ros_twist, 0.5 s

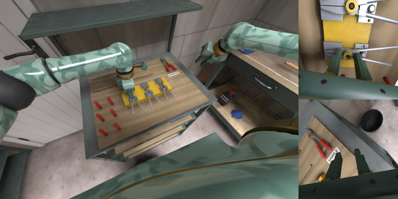R 516 -477 124, 50 4 -86, -51 -79 -33, 29. L 488 -50 71, 0 0 -100, -99 11 0, 29. Base. Camera 156 -26 482, 52 -20 -83, -36 -93 0

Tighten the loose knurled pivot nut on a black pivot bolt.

right_twist: {linear: {x: 0.000, y: 0.000, z: 0.000}, angular: {x: 0.00, y: 0.00, z: 0.00}}
right_gripper: {position: 0.029}
left_twist: {linear: {x: -0.001, y: 0.002, z: 0.001}, angular: {x: -0.01, y: 0.00, z: 1.96}}
left_gripper: {position: 0.029}
cmd_vel: {linear: {x: 0.000, y: 0.000}, angular: {z: 0.000}}
